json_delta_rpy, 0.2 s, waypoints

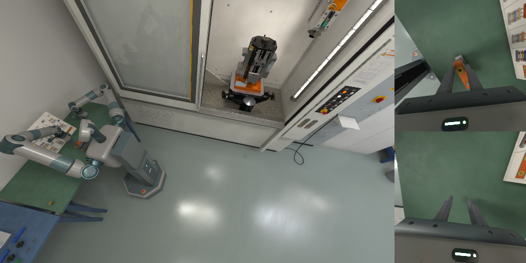R 581 -318 78, 0 0 -100, 100 -1 0, 46. L 503 -15 138, 0 0 -100, 95 -30 0, 36. Base. Camera -731 395 1460, 5 -52 -85, -98 -18 5

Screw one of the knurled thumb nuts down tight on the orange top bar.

{"right": {"position": {"x": -0.1, "y": 0.0, "z": 0.1}, "rotation": {"roll": 0.0, "pitch": -0.2, "yaw": -0.3}}, "left": {"position": {"x": 0.0, "y": -0.1, "z": 0.1}, "rotation": {"roll": 0.0, "pitch": -0.1, "yaw": -0.3}, "grip": 0.11}, "base": {"forward": 0.1, "left": -0.4, "turn_left": 0.0}}
